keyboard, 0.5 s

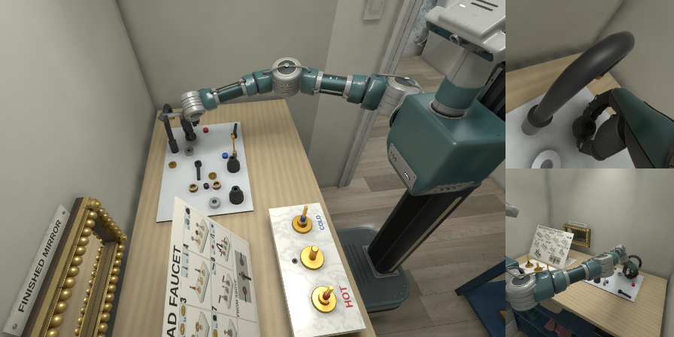R -268 678 814, 0 100 0, -45 0 89, 37, tips 15 20 125, 24 72 126, 7 72 126, -10 41 60, -22 41 54. Base. Camera 717, -2 74 68, 100 2 0

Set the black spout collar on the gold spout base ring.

> d65 r34 s84 q11 x15 thumb 0 1 0 middle 0 -1 -1 ring 0 1 -1 little 0 0 -1
